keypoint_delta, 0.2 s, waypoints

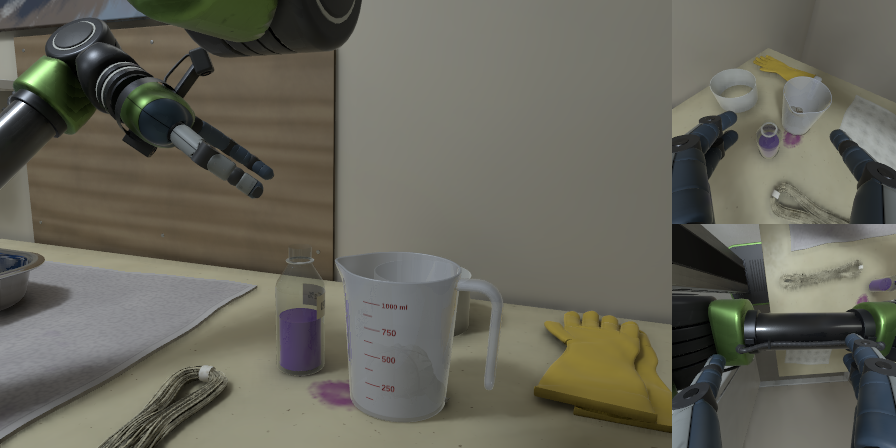R -140 -184 170, 0 100 0, 38 0 92, 126, tips 0 -75 146, 12 74 147, -12 74 147. L -89 60 562, 81 58 5, 9 -4 -100, 102, tips 0 60 146, 12 -59 147, -12 -59 147. Camera 286, 0 19 98, 100 -1 0

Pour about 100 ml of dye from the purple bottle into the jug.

R500500500500500500500500500 L452585523516457482535454492t500500500i500500500m500500500
